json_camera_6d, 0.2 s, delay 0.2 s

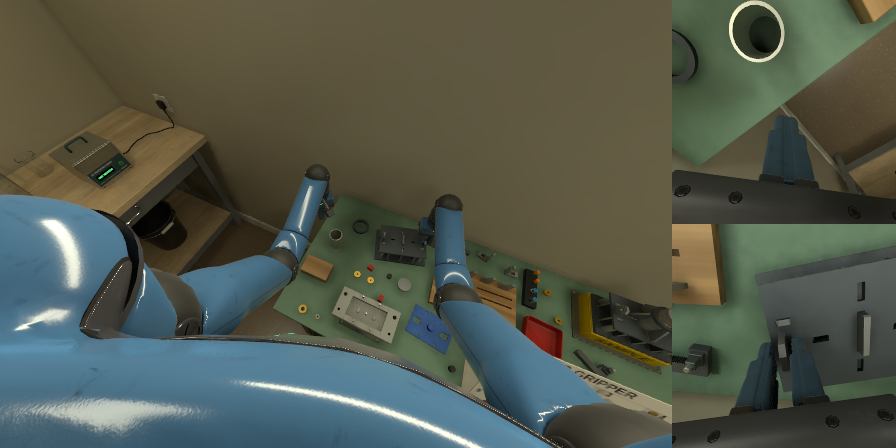R 343 63 922, 0 53 85, -99 -14 8, 18. L -58 -35 945, 0 52 85, -97 22 -13, 0. Base. Camera 902, 0 -53 -85
{"right": {"position": [0.343, 0.063, 0.922], "rotation": [-0.161, 0.838, -0.522, -0.987, -0.139, 0.081], "gripper": 0.018}, "left": {"position": [-0.058, -0.035, 0.945], "rotation": [0.255, 0.823, -0.507, -0.967, 0.217, -0.135], "gripper": 0.000}, "base": [0.000, 0.000, 0.000]}

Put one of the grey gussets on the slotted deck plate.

{"right": {"position": [0.365, 0.056, 0.884], "rotation": [-0.051, 0.841, -0.539, -0.999, -0.045, 0.025], "gripper": 0.021}, "left": {"position": [-0.059, -0.035, 0.945], "rotation": [0.255, 0.823, -0.507, -0.967, 0.217, -0.135], "gripper": 0.000}, "base": [0.000, 0.000, 0.000]}
